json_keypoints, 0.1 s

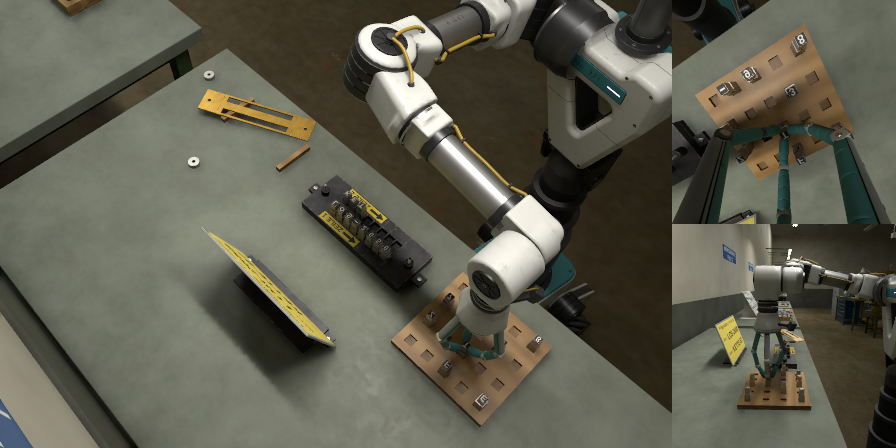R 474 192 49, 0 0 -100, 77 64 0, 12, tips 0 -13 199, 11 6 199, -11 6 200. Base. Camera 878 383 1090, -29 -43 -85, -83 56 0
{"arm": {"points": [474.1, 191.8, 169.5, 461.3, 181.4, 49.5, 486.1, 201.9, 49.4], "thumb": [0.0, -12.5, 199.3], "index": [10.6, 5.9, 199.3], "middle": [-11.1, 6.3, 199.7]}, "base": [0.0, 0.0, 0.000]}

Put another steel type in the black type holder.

{"arm": {"points": [473.4, 192.1, 184.6, 465.3, 185.6, 64.7, 480.7, 198.4, 64.6], "thumb": [0.0, -5.1, 196.8], "index": [2.8, 1.7, 196.0], "middle": [-1.7, 0.9, 196.2]}, "base": [0.0, 0.1, 0.000]}
